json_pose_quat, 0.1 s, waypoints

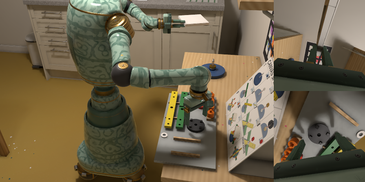R 270 -628 63, 1 0 -100, -97 -26 -1, 90. L 539 73 175, 94 -35 -3, 3 0 100, 15. Base. Camera -225 -1453 870, 23 79 -57, 95 -31 -5
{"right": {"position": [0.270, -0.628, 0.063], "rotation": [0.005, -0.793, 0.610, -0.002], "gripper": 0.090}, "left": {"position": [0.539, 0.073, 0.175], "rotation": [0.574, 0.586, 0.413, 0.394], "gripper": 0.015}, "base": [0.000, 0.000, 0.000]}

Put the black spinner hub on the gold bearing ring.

{"right": {"position": [0.270, -0.628, 0.049], "rotation": [0.003, -0.792, 0.610, -0.003]}, "left": {"position": [0.538, 0.073, 0.175], "rotation": [0.571, 0.586, 0.415, 0.398], "gripper": 0.007}}
